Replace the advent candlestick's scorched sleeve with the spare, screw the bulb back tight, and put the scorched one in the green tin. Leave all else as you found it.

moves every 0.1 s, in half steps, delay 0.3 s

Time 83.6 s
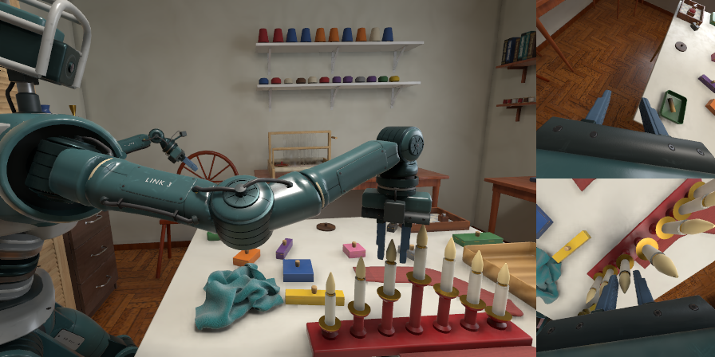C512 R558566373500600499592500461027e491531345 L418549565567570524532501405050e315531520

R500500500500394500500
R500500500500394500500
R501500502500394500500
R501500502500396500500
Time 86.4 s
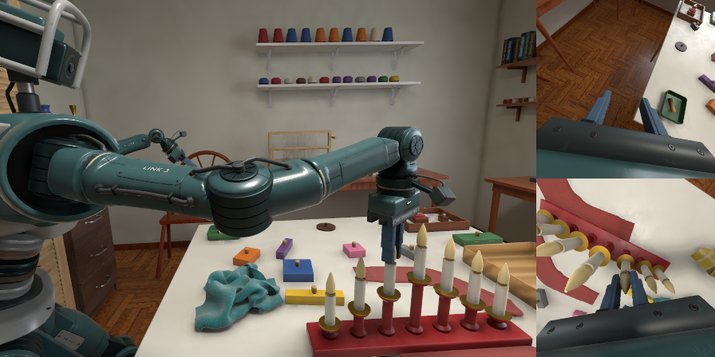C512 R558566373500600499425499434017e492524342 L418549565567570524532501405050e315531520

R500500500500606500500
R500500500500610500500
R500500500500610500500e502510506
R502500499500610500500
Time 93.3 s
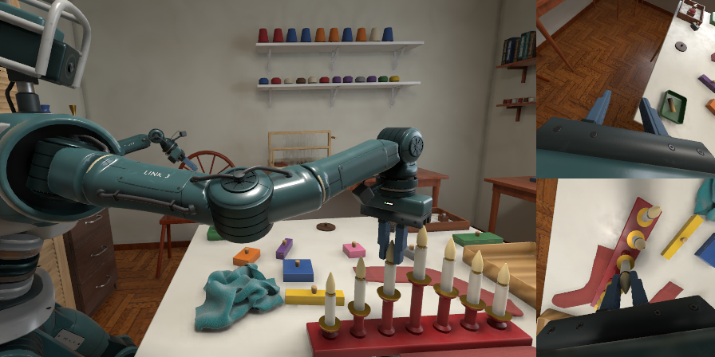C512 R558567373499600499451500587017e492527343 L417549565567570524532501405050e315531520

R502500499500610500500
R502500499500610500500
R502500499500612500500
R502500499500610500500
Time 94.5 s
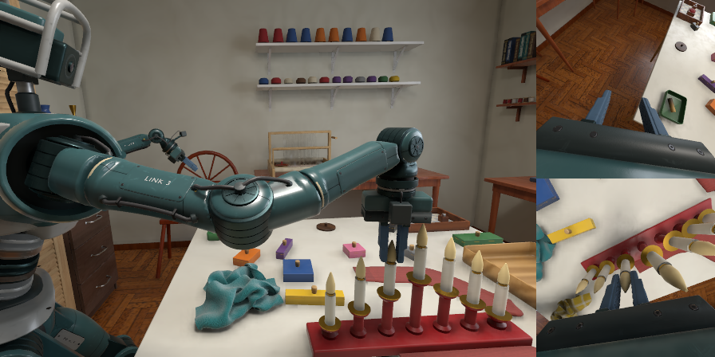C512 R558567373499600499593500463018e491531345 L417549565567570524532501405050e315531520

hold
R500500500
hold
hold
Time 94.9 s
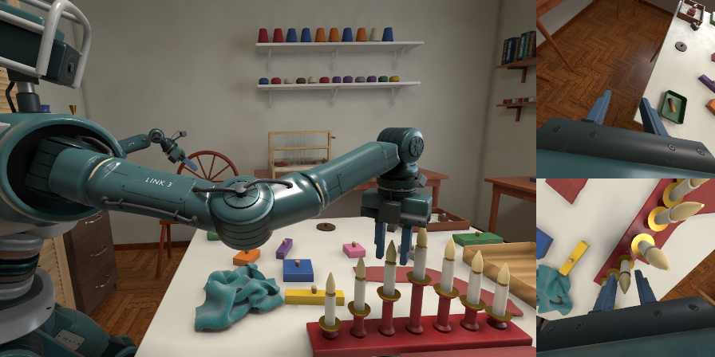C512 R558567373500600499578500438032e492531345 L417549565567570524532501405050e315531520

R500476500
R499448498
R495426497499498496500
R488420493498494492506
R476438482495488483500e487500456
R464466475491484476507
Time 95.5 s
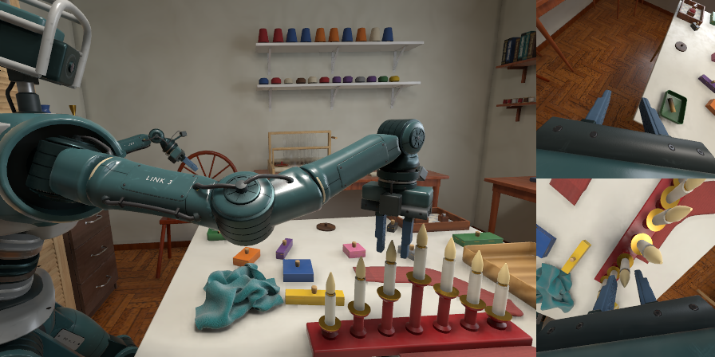C512 R558560373500600499578500438032e492527346 L418549565567570524532501405050e315531520

R459484473490482472500
R459488475492480471505
R457488475490478474500
R457486475490478474504
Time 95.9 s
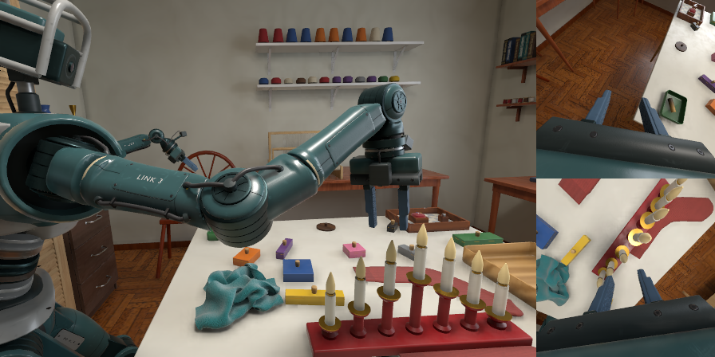C512 R552548369515599495583485446042e487528332 L418549565567570524532501405050e315531520

R457486475492480471500
R458486477492480471504
R456486479490478474500
R456488479491478476504
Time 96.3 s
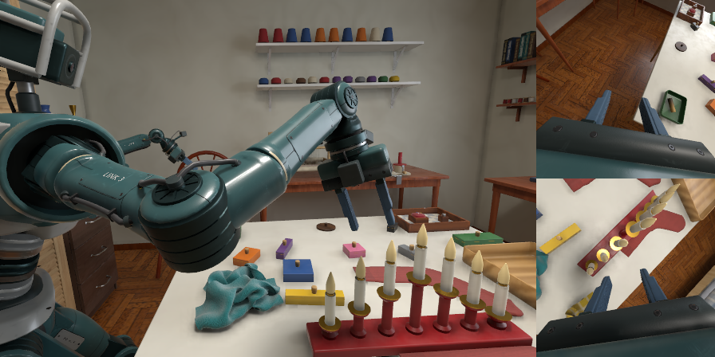C512 R544545363537593492584463461051e475517312 L418549565567570524532501405050e315531520

R460488478493482475500
R463488480493484477500
R472490483495486483500
R480494489497490488500
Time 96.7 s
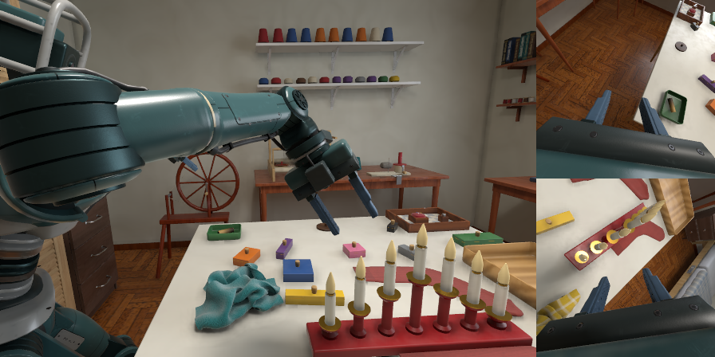C512 R534542359557582492579443478059e458496301 L417549565567570524532501405050e315531520

hold
R498500499
R500500500500500500500
R500500500
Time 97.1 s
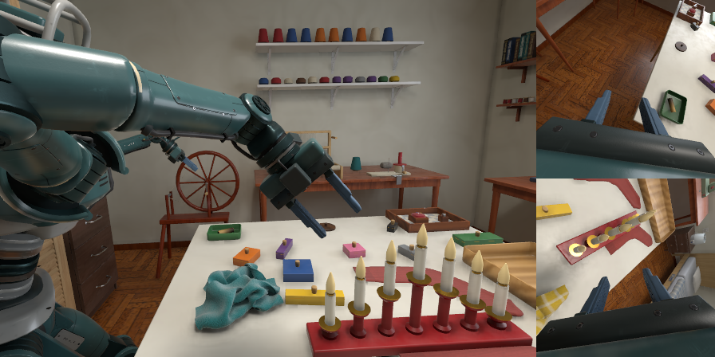C512 R529540356567574495573433487059e448491298 L417549565567570524532501405050e315531520

hold
hold
hold
hold
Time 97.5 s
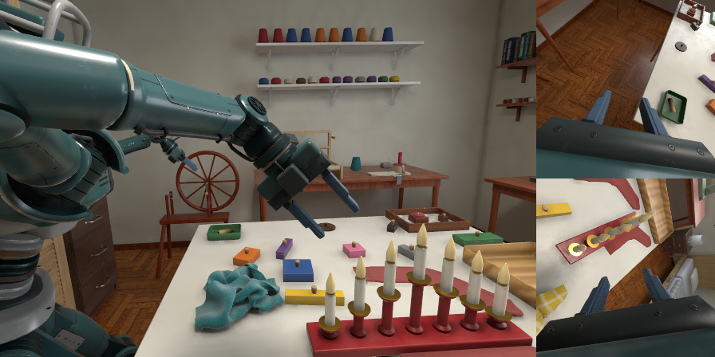C512 R529540356567574495573433487059e448491298 L417549565567570524532501405050e315531520

hold
hold
hold
hold
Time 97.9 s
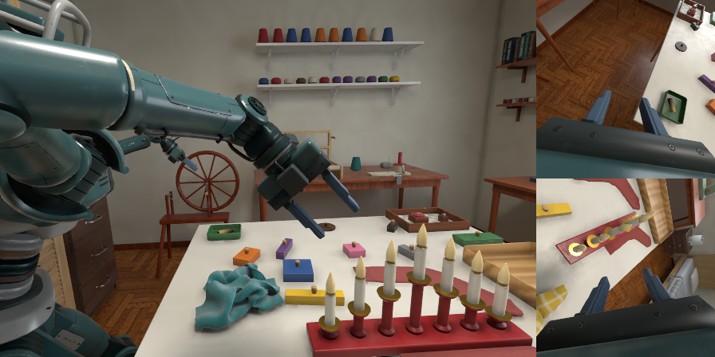C512 R529540356567574495573433487059e448491298 L418549565567570524532501405050e315531520

hold
hold
hold
hold
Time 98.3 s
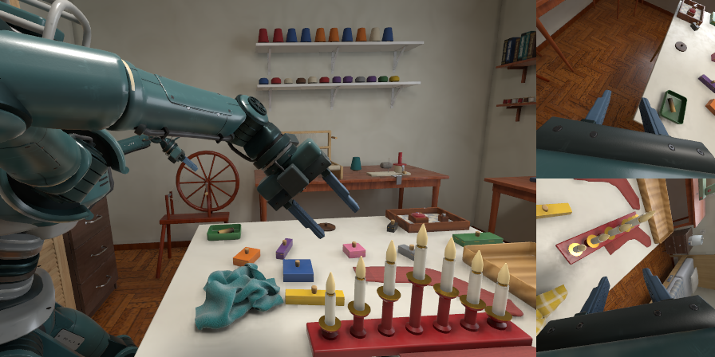C512 R529540356567574495573433487059e448491298 L418549565567570524532501405050e315531520

done
